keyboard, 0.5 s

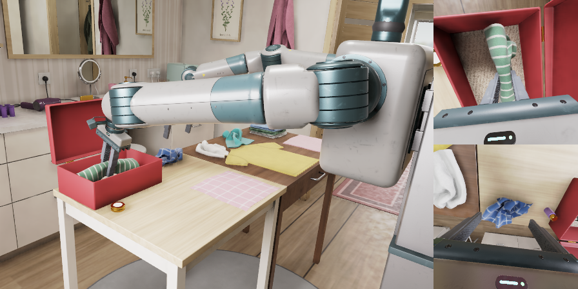R -145 399 1422, -20 97 14, -59 0 -80, 128. L -357 466 1113, -24 96 17, -76 -30 58, 28. Base. Camera 534, 2 30 95, 100 -7 0

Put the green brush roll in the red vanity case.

L> a7 f18 w9 i2 j1 x2
